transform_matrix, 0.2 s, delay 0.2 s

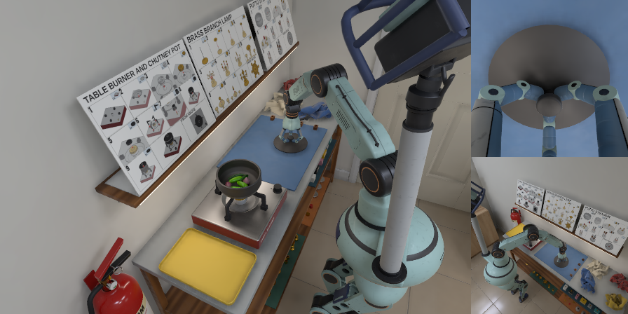R 428 -429 849, 0 0 -100, -34 94 0, 17, tips 0 -17 133, 14 8 133, -14 8 133. Base. Camera 23 810 1791, 40 -67 -62, -88 -47 -7
matrix: -0.939 -0.343 -0.002 0.428 -0.343 0.939 0.003 -0.429 0.001 0.003 -1.000 0.849; gripper: 0.017; thumb: 0.000 -0.017 0.133; index: 0.014 0.008 0.133; middle: -0.014 0.008 0.133
base: 0.000 0.000 0.000

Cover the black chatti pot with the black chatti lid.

matrix: -0.939 -0.343 -0.002 0.427 -0.343 0.939 0.002 -0.429 0.001 0.002 -1.000 0.857; gripper: 0.001; thumb: 0.000 -0.006 0.124; index: -0.005 -0.003 0.117; middle: 0.005 -0.003 0.116
